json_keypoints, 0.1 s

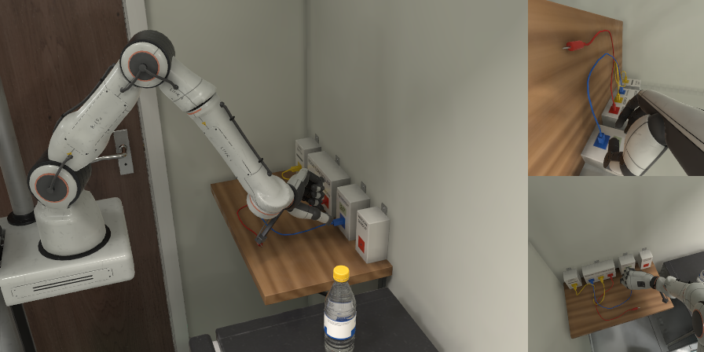R 715 -17 78, 82 -2 -57, 3 100 0, 12, tips 25 43 154, 25 91 156, 9 61 105, -14 57 93, -31 57 83. Base. Camera 176 -1283 936, 24 85 -47, 95 -30 -4
{"arm": {"points": [616.0, -14.4, 146.5, 714.3, -32.6, 78.2, 715.2, -0.8, 78.3], "thumb": [24.9, 43.0, 154.4], "index": [24.7, 90.7, 156.4], "middle": [8.8, 61.4, 104.7], "ring": [-14.1, 57.1, 93.4], "little": [-30.9, 56.5, 83.2]}, "base": [0.0, 0.0, 0.000]}

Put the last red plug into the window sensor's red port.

{"arm": {"points": [606.6, -3.9, 147.0, 703.3, -31.3, 79.5, 706.9, 0.2, 79.3], "thumb": [24.8, 43.1, 154.4], "index": [24.7, 90.3, 156.2], "middle": [8.7, 61.7, 105.1], "ring": [-14.1, 57.0, 93.7], "little": [-29.9, 55.5, 84.3]}, "base": [0.2, 0.0, 0.000]}
